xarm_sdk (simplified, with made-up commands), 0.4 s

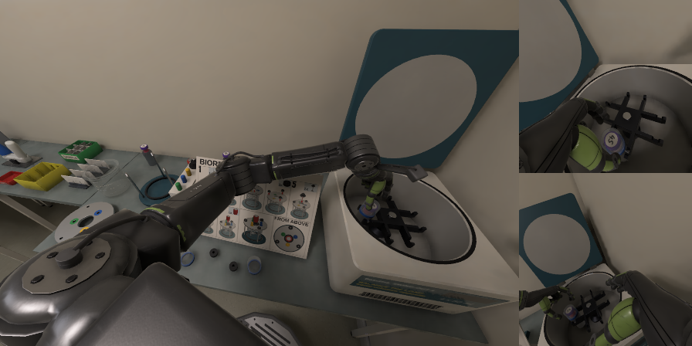R 420 -309 1140, 29 77 -58, 93 -36 -1, 96, tips 15 -12 123, 21 106 124, 4 106 125, -13 107 122, -28 104 102. L 545 -105 1014, -10 -26 -96, -93 38 0, 59, tips 15 -10 124, 24 -84 125, 6 -84 125, -10 -41 65, -22 -39 59. Base. Head 30 44. Camera 95 38 1431, 63 36 -69, 50 -87 0
right.set_servo_cartesian([420.1, -308.8, 1139.8, -179.2, -54.9, 68.4])
right.set_gripper_position(850)
right.move_thumb(14.9, -12.0, 123.1)
right.move_index(21.1, 105.7, 124.2)
right.move_middle(4.0, 106.3, 125.3)
right.move_ring(-12.5, 106.7, 121.6)
right.move_little(-28.1, 104.4, 102.2)
left.set_servo_cartesian([545.2, -105.1, 1014.1, -179.7, -16.4, -112.2])
left.set_gripper_position(523)
left.move_thumb(14.7, -9.7, 124.4)
left.move_index(24.1, -84.0, 125.5)
left.move_middle(6.3, -83.6, 125.0)
left.move_ring(-9.8, -40.6, 65.4)
left.move_little(-21.7, -39.1, 59.5)
base.move(0.0, 0.0, 0.0)
head.move(29.7, 43.6)

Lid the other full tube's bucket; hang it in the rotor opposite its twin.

right.set_servo_cartesian([420.0, -308.9, 1139.7, -179.3, -54.9, 68.5])
left.set_servo_cartesian([481.9, -105.7, 1055.5, -179.8, -26.3, -112.2])
left.set_gripper_position(525)
left.move_thumb(14.8, -9.2, 124.4)
left.move_index(24.1, -84.2, 125.2)
left.move_middle(6.3, -83.8, 125.0)
left.move_ring(-9.9, -40.5, 65.4)
left.move_little(-21.5, -38.9, 59.3)
